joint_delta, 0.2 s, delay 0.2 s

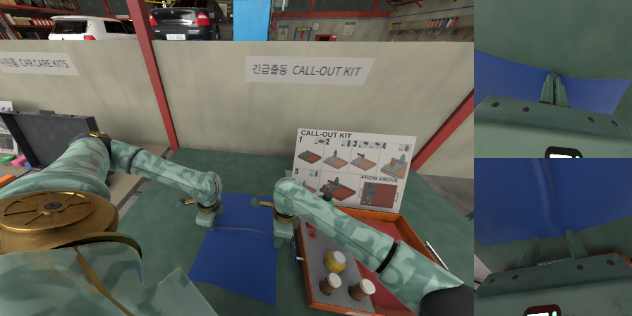R joints 76 -11 -91 68 101 -104 -8, 426 119 32, -1 -1 -100, 87 50 -1, 50. L joints 65 75 -91 131 85 -85 24, 315 317 17, 0 1 -100, 88 48 0, 3. Torso joints 312. Base. Head 40 38. Camera 142 56 560, 60 51 -62, 64 -77 0

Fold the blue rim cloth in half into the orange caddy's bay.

R488498497487485512486500 L500500500500500500500502 B500500500
